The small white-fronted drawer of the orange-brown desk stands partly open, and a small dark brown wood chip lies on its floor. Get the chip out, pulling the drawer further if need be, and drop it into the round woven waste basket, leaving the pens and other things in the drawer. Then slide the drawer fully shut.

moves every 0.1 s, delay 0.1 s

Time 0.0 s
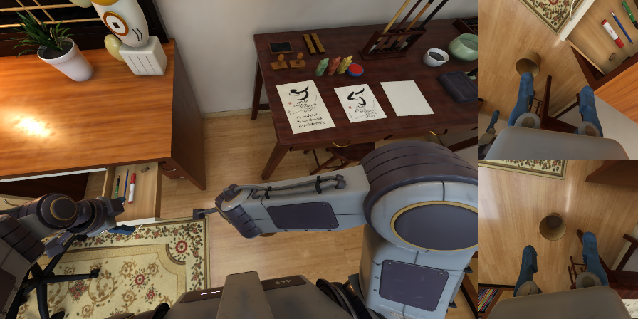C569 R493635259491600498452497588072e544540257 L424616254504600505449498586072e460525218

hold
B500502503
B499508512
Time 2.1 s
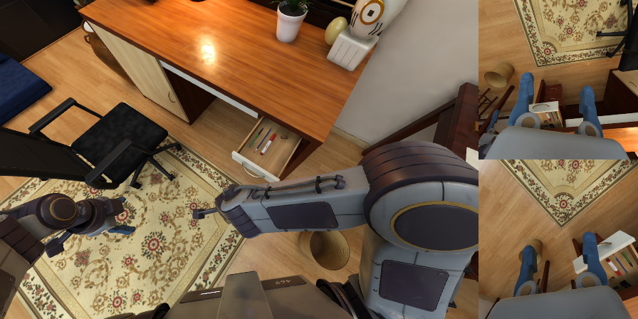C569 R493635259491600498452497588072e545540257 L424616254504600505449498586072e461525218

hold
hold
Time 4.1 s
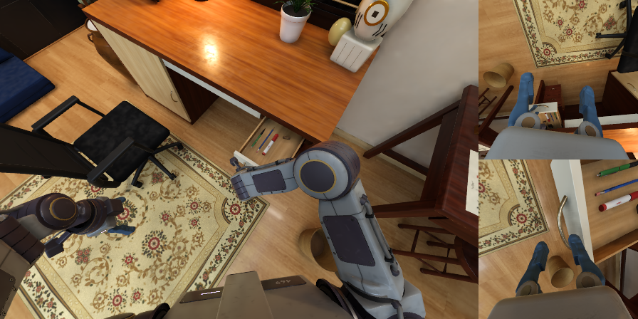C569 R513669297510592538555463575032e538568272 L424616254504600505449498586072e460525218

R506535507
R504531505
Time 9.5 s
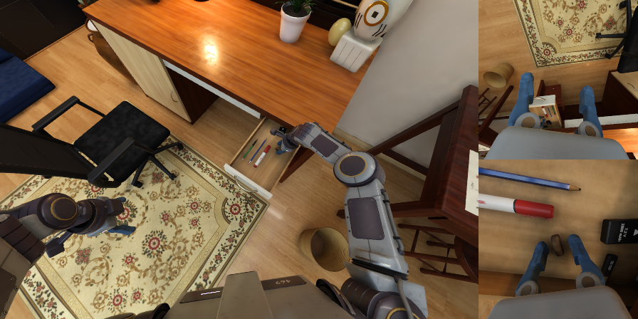C569 R549681335478597514519490598032e572593278 L424616254504600505449498586072e460525218

hold
hold
hold
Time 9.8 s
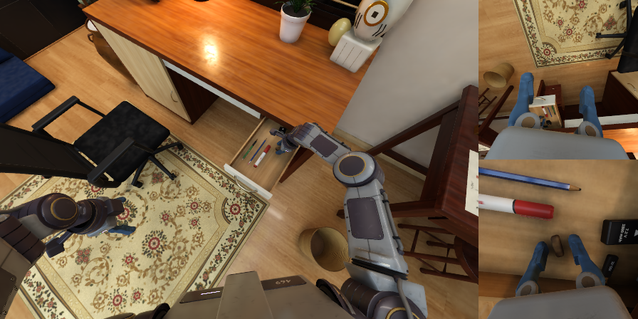C569 R549681335478596514519490598032e572593278 L424616254504600505449498586072e460525218

R500500500500500500468
hold
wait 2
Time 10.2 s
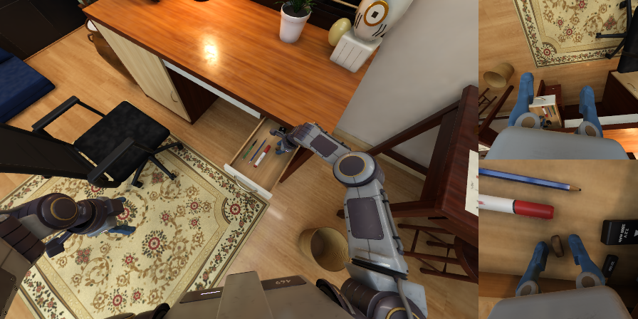C569 R549681335478596514519490598030e572593278 L424616254504600505449498586072e460525218

hold
hold
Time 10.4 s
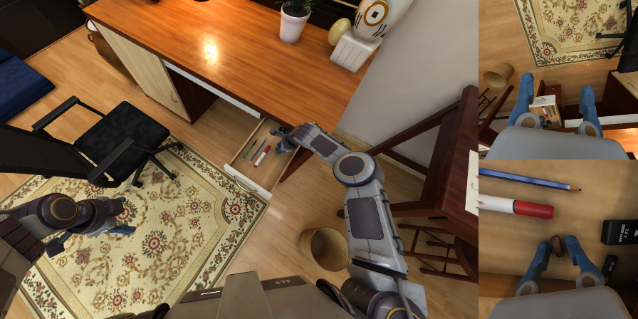C569 R549681335478596514519490598014e572593278 L424616254504600505449498586072e460525218

hold
hold
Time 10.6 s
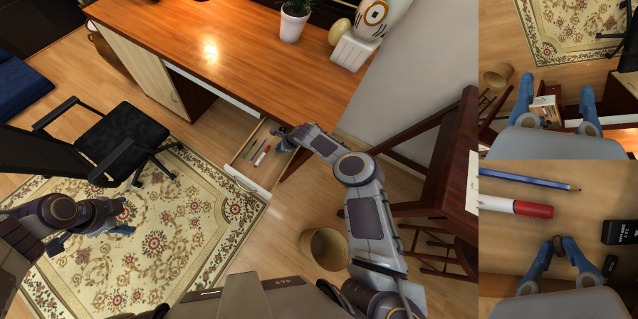C569 R549681335478596514519490598013e572593278 L424616254504600505449498586072e460525218

hold
hold
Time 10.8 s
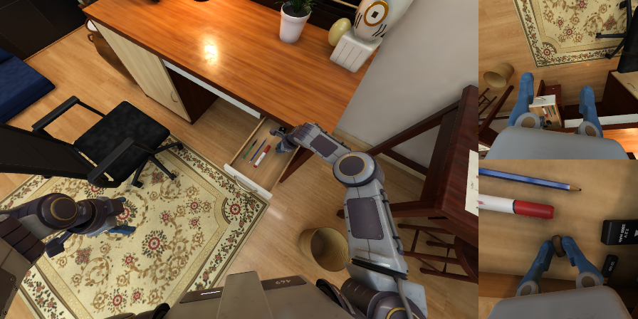C569 R549681335478596514519490598013e572593278 L424616254504600505449498586072e460525218

hold
hold
R501485498
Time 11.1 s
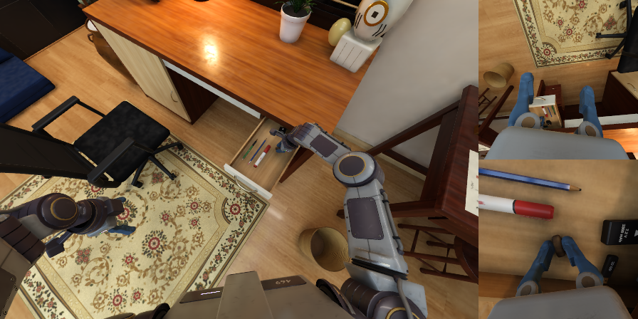C569 R549681335478596514519490598013e572593278 L424616254504600505449498586072e460525218

R502469495
R506452490
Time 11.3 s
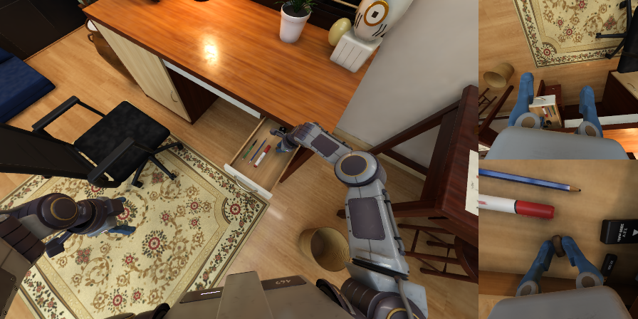C569 R549677335478596515519489598013e574589278 L424616254504600505449498586072e460525218

R511445483
R518449473
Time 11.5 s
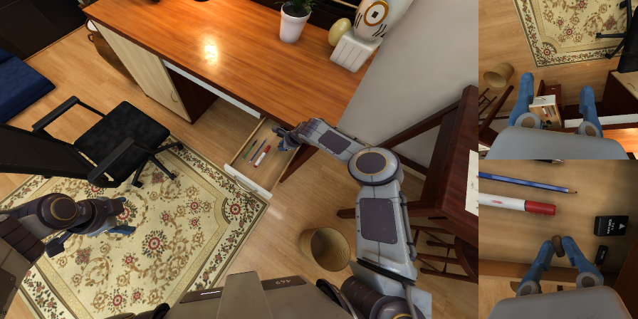C569 R552666332478596515519489597013e579581276 L424616254504600505449498586072e460525218

R522458468499500500500
R518474473
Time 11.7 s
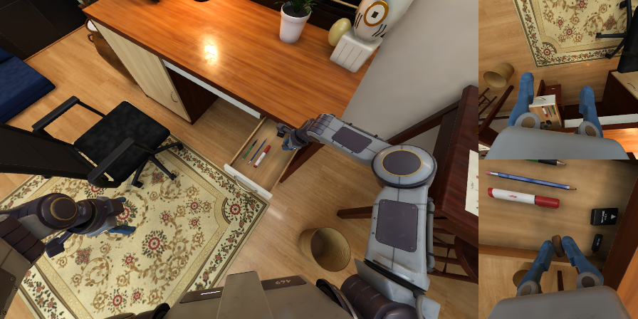C569 R554660328478596515519489597013e586575273 L424616254504600505449498586072e460525218

hold
hold
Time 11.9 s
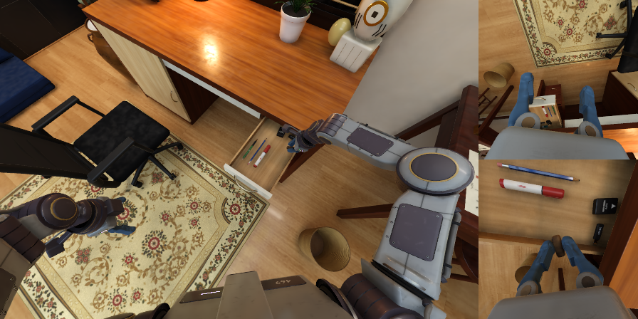C569 R557657325478596515519489597013e590572270 L424616254504600505449498586072e460525218

hold
hold
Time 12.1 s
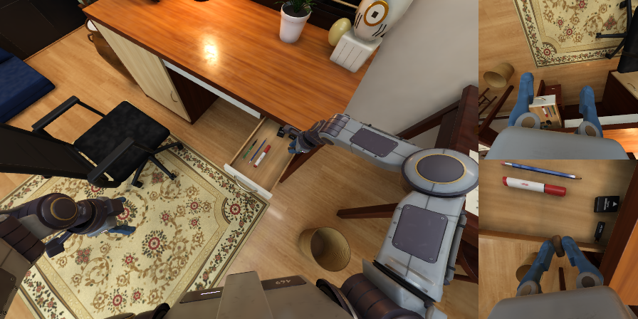C569 R557657324478596515519490598013e590572270 L424616254504600505449498586072e460525218

hold
hold
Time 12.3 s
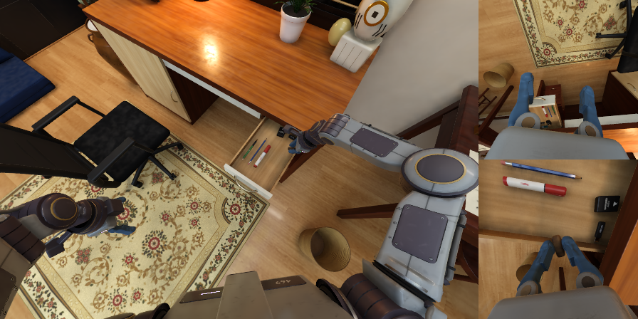C569 R557657324478596514519490598013e590572270 L424616254504600505449498586072e460525218

hold
R501500500
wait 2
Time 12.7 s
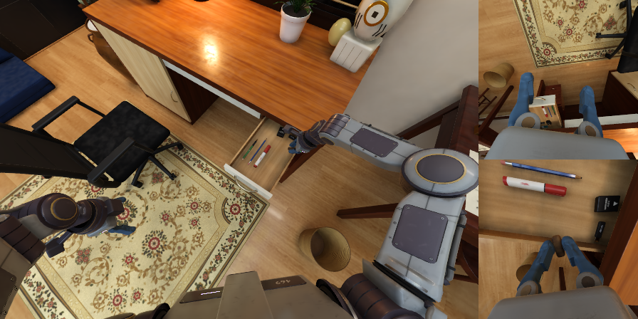C569 R557657324478596514519490598013e590572270 L424616254504600505449498586072e460525218

hold
R511501486500500498500
R522503470499500497500e526498483
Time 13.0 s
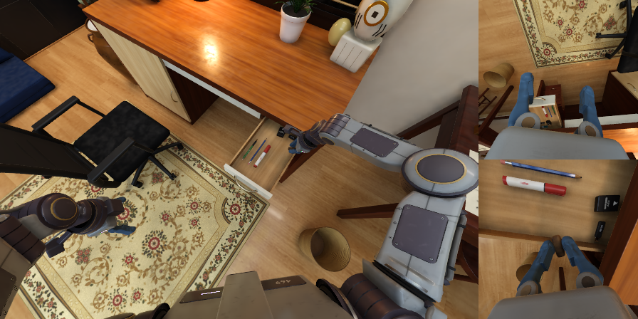C569 R557657324478596514519490598013e591571270 L424616254504600505449498586072e460525218

R534505455498500495500e538498473
R539508447498500495500e541500468
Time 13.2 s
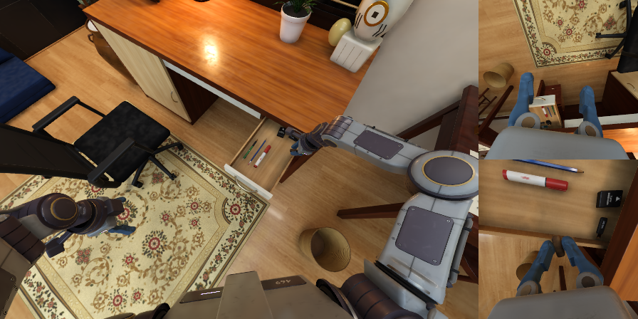C569 R561657319480597515519489598013e597571266 L424616254504600505449498586072e460525218

R540511445498500494500e540503465
R540515444498500495500e538507463
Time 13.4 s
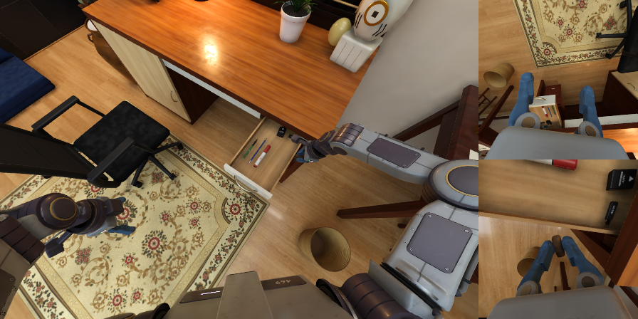C569 R568659310483598514519489598013e604571260 L424616254504600505449498586072e460525218

R539520444497500495500e536513462
R539524445497500495500
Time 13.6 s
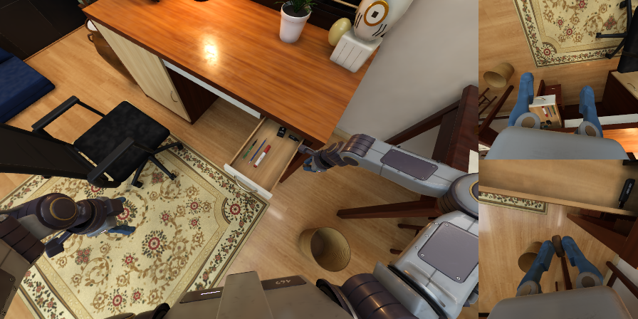C569 R575661301486598513519490598013e611573254 L424616254504600505449498586072e460525218

R537529446497500494500
R536533447497501493500
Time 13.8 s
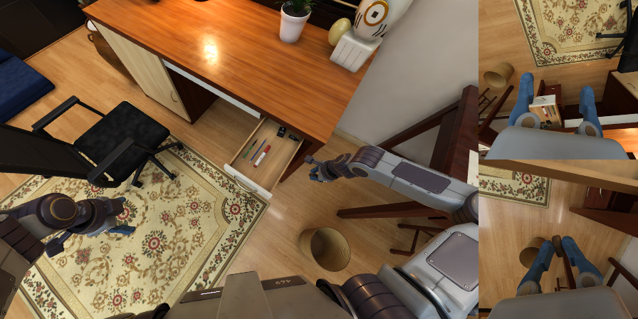C569 R583666290490599511519491598013e616576247 L424616254504600505449498586072e460525218

R534537449497501492500
R533539450497500491500
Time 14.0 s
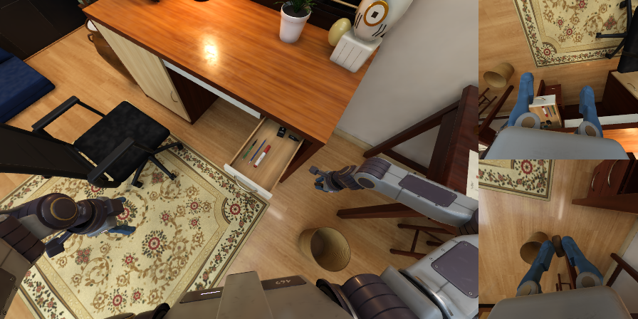C569 R587671284493599510519491598013e620580241 L424616254504600505449498586072e460525218

R532541452498500492500
R531543453498500492500
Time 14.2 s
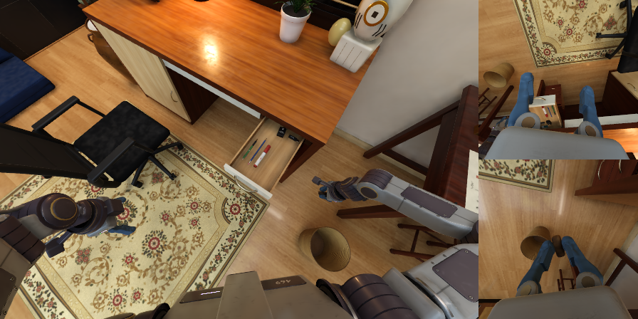C569 R593677276497600509518492598013e622585236 L424616254504600505449498586072e460525218

R531545454498500493500
R530545455498500493500
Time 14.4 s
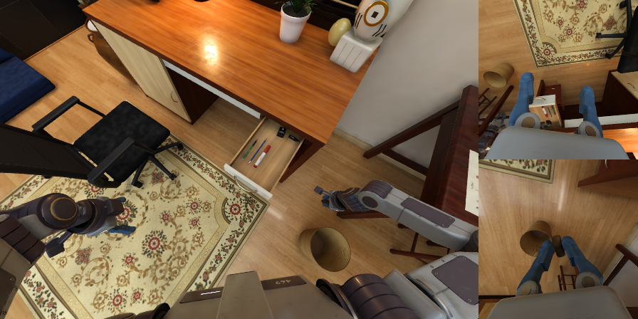C569 R598685268502600508518492598013e623589232 L424616254504600505449498586072e460525218

R530545456498501494500
R531545456498501493500
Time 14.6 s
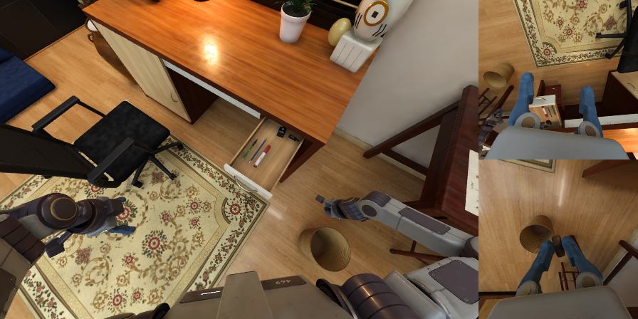C569 R603692261505600506518493598013e624590231 L424616254504600505449498586072e460525218

R531545456498500493500
R531546456499500494500
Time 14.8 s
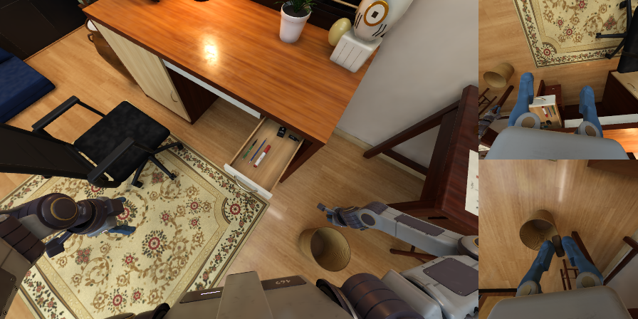C569 R608700253509599505518494598013e622591236 L424616254504600505449498586072e460525218

R530545455499500494500
R529545455499500495500
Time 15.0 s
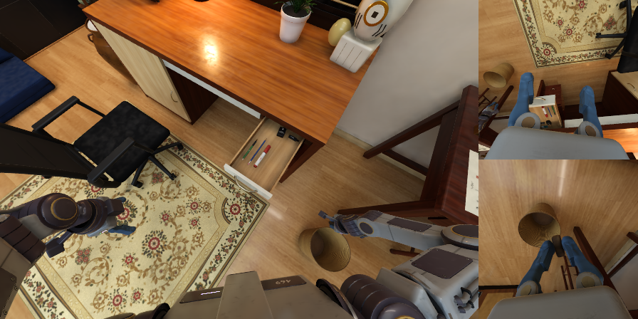C569 R614708246513599504518494598013e620595241 L424616254504600505449498586072e460525218

R528544455498500494500
R528545455498500494500
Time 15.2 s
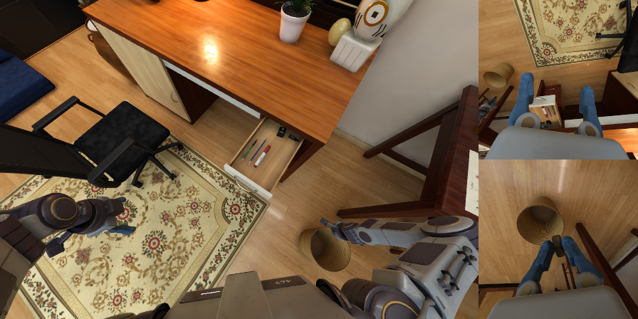C569 R619715239517599503518494598013e617602244 L424616254504600505449498586072e460525218

R528545454498500494500
R528544454498500494500
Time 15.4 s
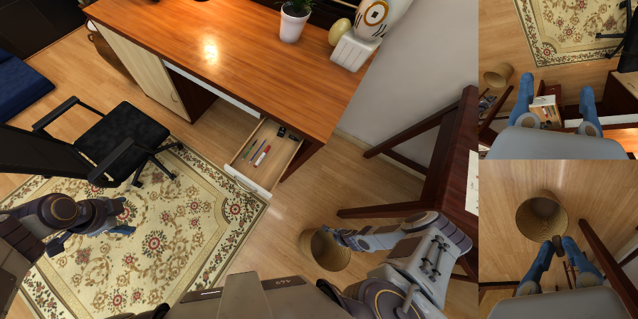C569 R625725230521598502518494598013e613612244 L424616254504600505449498586072e460525218

R528543455498500494500
R527541457498500494500
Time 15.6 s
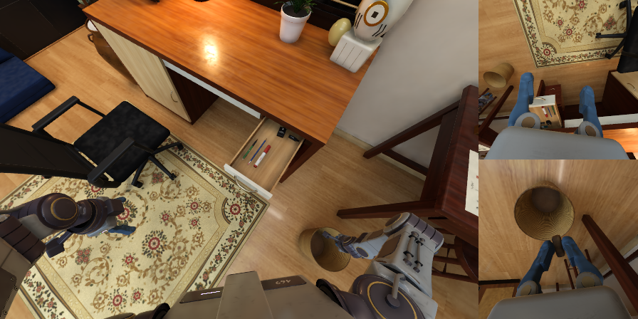C569 R630732223524597501518495598013e609621241 L424616254504600505449498586072e460525218

R523536462498500495500
R519529468499500496500
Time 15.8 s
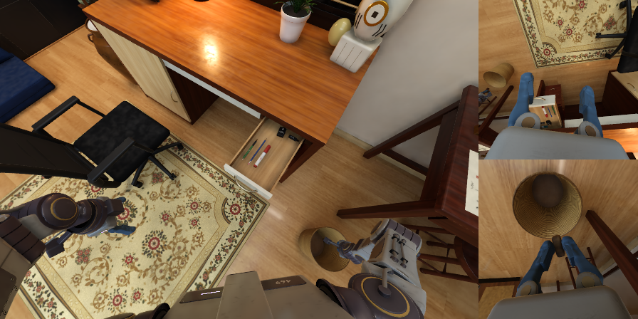C569 R633738218526597500517495598012e605630235 L424616254504600505449498586072e460525218

R512518479499501497500
hold
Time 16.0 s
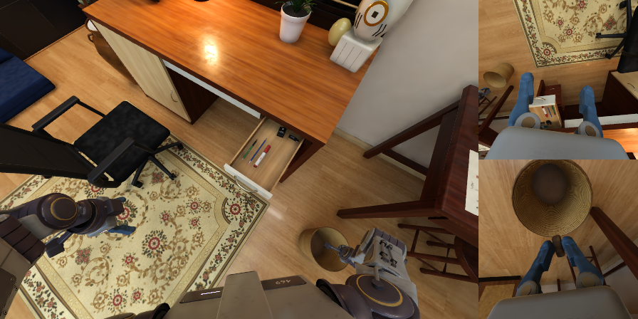C569 R636742212528596499517496598012e603635229 L424616254504600505449498586072e460525218

hold
hold
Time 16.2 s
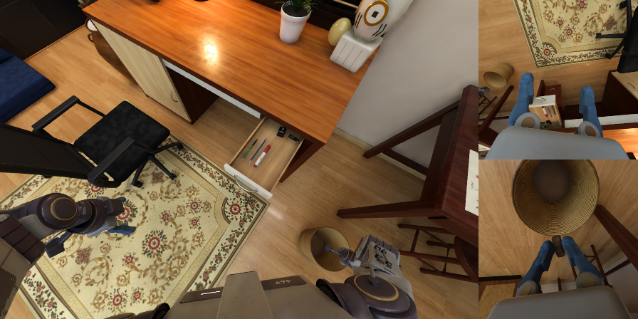C569 R637744211529596499518496598013e602635228 L424616254504600505449498586072e460525218

hold
R501500500
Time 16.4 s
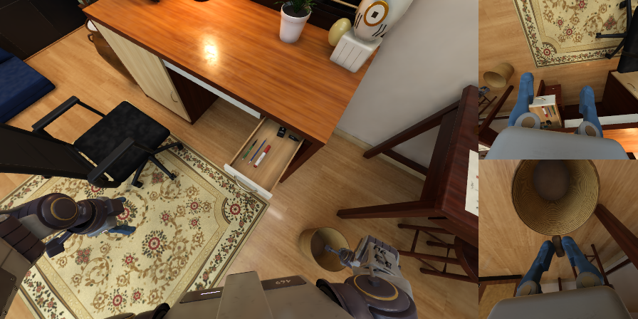C569 R637744211529596499518496598013e602635228 L424616254504600505449498586072e460525218

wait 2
R500500500500500500519
hold
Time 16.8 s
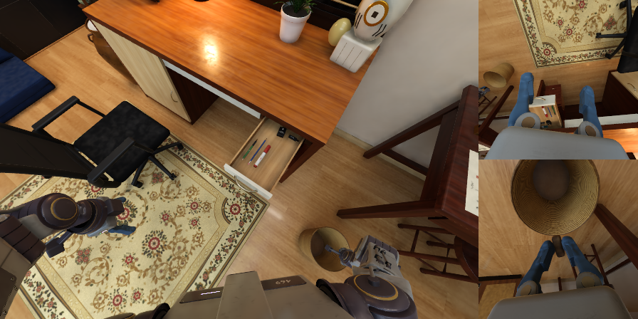C569 R637744211529596499518496598013e602635228 L424616254504600505449498586072e460525218

hold
hold
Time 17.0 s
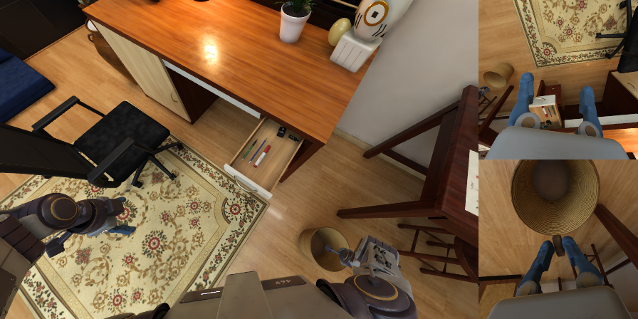C569 R637744211529596499518496598020e602635228 L424616254504600505449498586072e460525218

hold
hold
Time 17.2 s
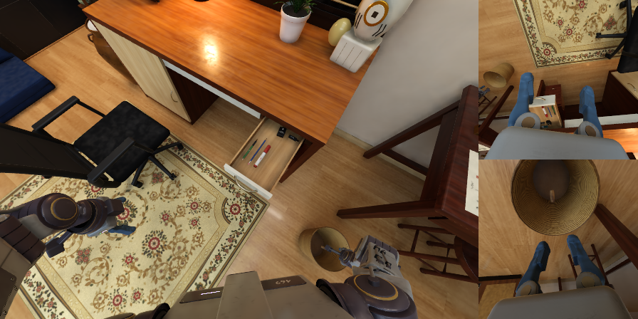C569 R637744211529596499518496598032e602635228 L424616254504600505449498586072e460525218

hold
hold
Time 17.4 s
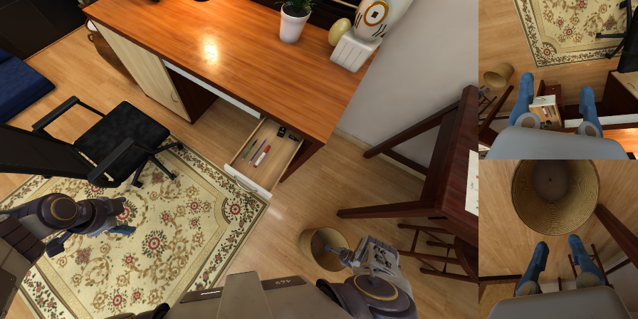C569 R637744211529596499518496598032e602635228 L424616254504600505449498586072e460525218

hold
hold
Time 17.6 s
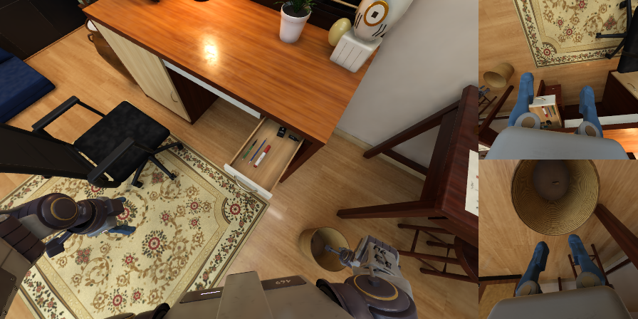C569 R637744211529596499518496598032e602635228 L424616254504600505449498586072e460525218

hold
R486491506501501501468
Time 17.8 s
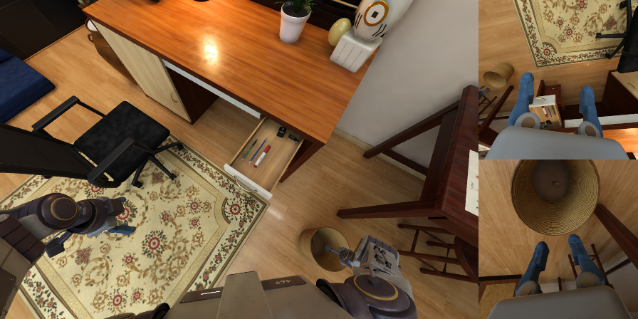C569 R637744211529596499518496598032e602635228 L424616254504600505449498586072e460525218

R470483513502502503500
R454474520503504505500
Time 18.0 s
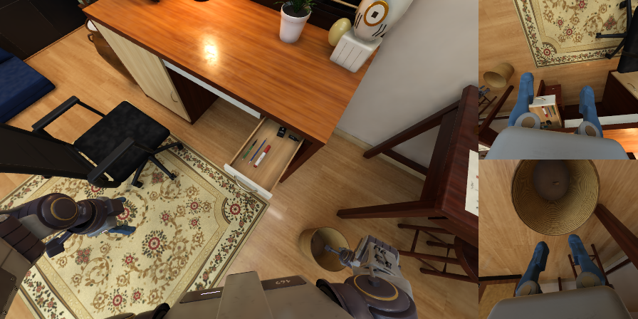C569 R634741212528596499519495598028e604632232 L424616254504600505449498586072e460525218

R446470523503504506500
R441467524504505507500
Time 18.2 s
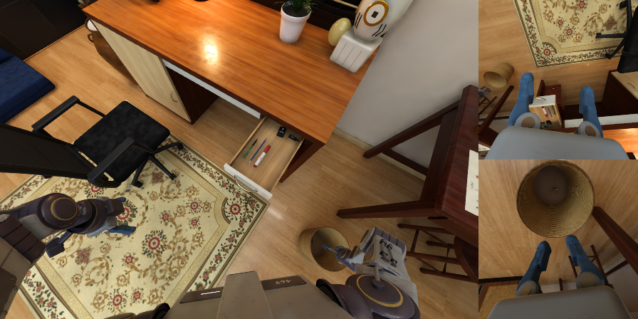C569 R628738215526596500521494598016e606626238 L424616254504600505449498586072e460525218

R440467524504505507500
R439467525504505507500
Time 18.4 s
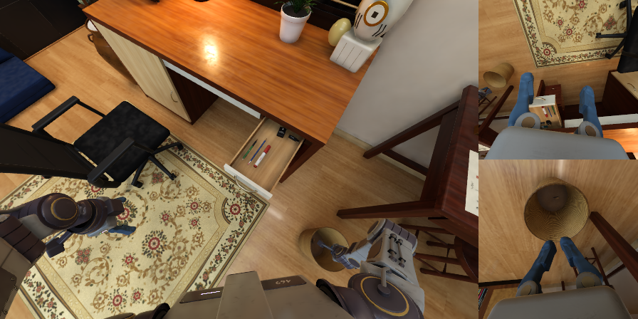C569 R618732219523597502523493597000e609620243 L424616254504600505449498586072e460525218

R440467525504505507500e512471510
R440466525504505507500
